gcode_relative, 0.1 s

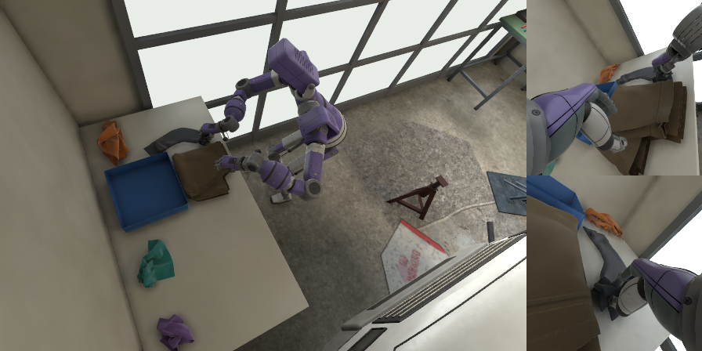R 596 -27 14, 18 -7 -98, 90 -38 19, 0, tips 17 45 120, 22 60 124, 4 59 123, -12 58 122. L 526 265 164, 15 -8 -99, -85 50 -17, 51, tips 15 -14 124, 21 -80 126, 4 -80 126, -12 -81 122. Base. Camera 680 972 1469, -22 -43 -87, -97 20 15

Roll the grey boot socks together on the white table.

T1 G91 G1 X0.5 Y-0.2 Z0.3 A-0.1 B-0.3 C0.0 S0.0
T1 M100 (index) -0.5 -2.1 -0.2
T1 M100 (ring) 0.0 -1.4 0.1
T2 G91 G1 X0.0 Y0.0 Z0.0 A0.0 B0.0 C0.0 S51.7
